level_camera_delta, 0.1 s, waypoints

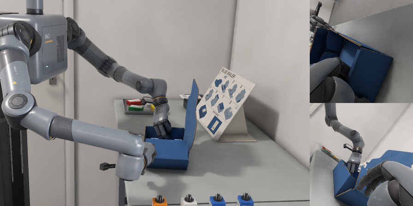R -9 537 1164, 18 77 62, 21 -64 74, 46, tips 17 16 124, 26 78 125, 6 78 125, -13 41 67. L 79 565 1504, 45 89 1, 23 -13 97, 3, tips 17 -38 123, 25 -60 124, 6 -56 122, -14 -43 56. Base. Camera 600, 1 27 96, 100 -5 0

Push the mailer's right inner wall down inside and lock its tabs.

R501501500499500501499t500499500i500500500m500500500r500500500 L499501501500505500497t500470485i499517493m500508496r500500501 B500500500
